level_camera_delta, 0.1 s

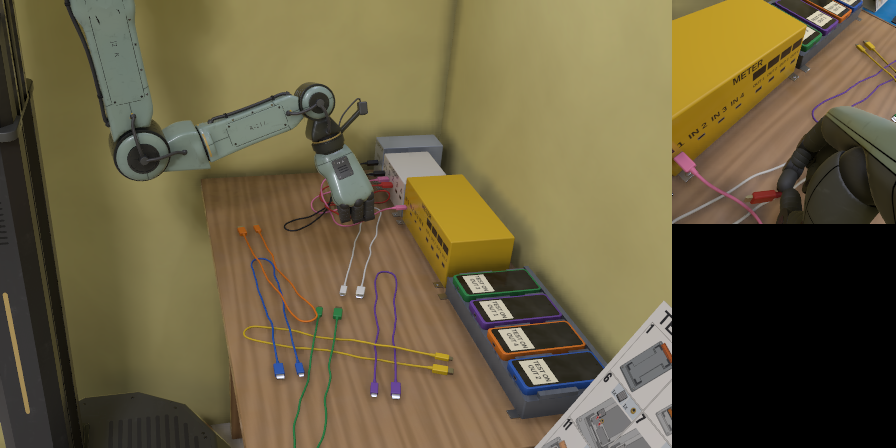R 83 771 1421, 12 90 42, 44 33 -83, 0, tips 16 50 129, 25 62 131, 8 52 83, -13 49 74. Base. Camera 830, 2 49 87, 100 -5 0

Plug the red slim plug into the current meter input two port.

R529509509501518500501t507505498i501495497m500500501r500500500 B500500500
